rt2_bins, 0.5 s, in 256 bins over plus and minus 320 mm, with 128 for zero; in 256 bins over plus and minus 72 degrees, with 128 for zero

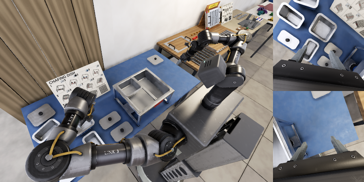R 435 -441 302, 30 -5 -95, -17 -99 0, 80. L 460 447 271, 24 10 -97, 39 -92 0, 74. Base. Camera 42 466 987, 44 -44 -78, -64 -76 7

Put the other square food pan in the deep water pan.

0 128 128 128 128 128 128 69 154 135 93 121 140 193 83 128 128 128
